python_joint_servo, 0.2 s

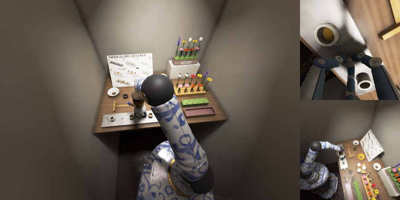R joints -49 39 -9 107 9 34 81, 394 304 38, 1 -1 -100, 70 -72 1, 17, tips 0 -17 146, 15 3 146, -14 11 146. Torso joints 555. Base. Camera 14 164 754, 61 11 -79, 17 -98 0
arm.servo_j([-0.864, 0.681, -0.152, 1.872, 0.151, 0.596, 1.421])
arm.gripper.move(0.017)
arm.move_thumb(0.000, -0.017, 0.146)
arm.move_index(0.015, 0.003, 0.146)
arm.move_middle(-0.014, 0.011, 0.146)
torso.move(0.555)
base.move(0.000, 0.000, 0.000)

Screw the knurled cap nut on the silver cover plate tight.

arm.servo_j([-0.864, 0.674, -0.153, 1.878, 0.152, 0.597, 1.422])
arm.gripper.move(0.004)
arm.move_thumb(0.000, -0.015, 0.145)
arm.move_index(0.012, 0.004, 0.145)
arm.move_middle(-0.012, 0.008, 0.145)
